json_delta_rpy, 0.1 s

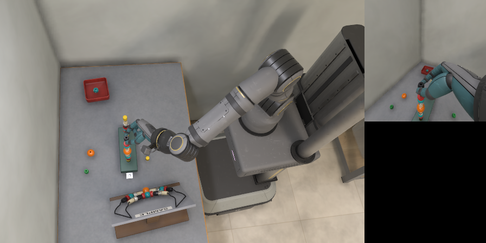R 541 46 996, 67 0 -74, 1 -100 0, 4, tips 13 27 104, 14 50 106, 6 37 53. Base. Camera 570 431 1959, -19 -38 -90, -97 22 11

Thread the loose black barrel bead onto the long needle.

{"arm": {"position": {"x": 0.4, "y": 0.0, "z": -7.4}, "grip": 0.00}}
